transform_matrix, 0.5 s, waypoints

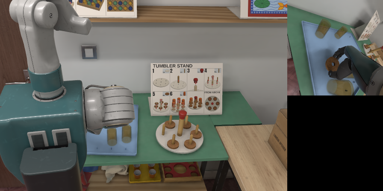R 581 59 954, -2 -2 -100, 56 -83 0, 50, tips 15 13 124, 24 78 126, 6 78 125, -9 40 61, -21 40 55. Base. Camera -535 -111 1867, 81 -18 -56, -19 -98 4
matrix: 0.829 0.559 -0.020 0.581 0.559 -0.829 -0.018 0.059 -0.027 0.004 -1.000 0.954; gripper: 0.050; thumb: 0.015 0.013 0.124; index: 0.024 0.078 0.126; middle: 0.006 0.078 0.125; ring: -0.009 0.040 0.061; little: -0.021 0.040 0.055
base: 0.000 0.000 0.000

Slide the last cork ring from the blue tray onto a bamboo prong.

matrix: 0.875 0.483 -0.020 0.579 0.483 -0.876 -0.019 0.039 -0.027 0.007 -1.000 0.964; gripper: 0.035; thumb: 0.016 0.027 0.123; index: 0.023 0.070 0.125; middle: 0.006 0.071 0.123; ring: -0.010 0.040 0.057; little: -0.021 0.040 0.052
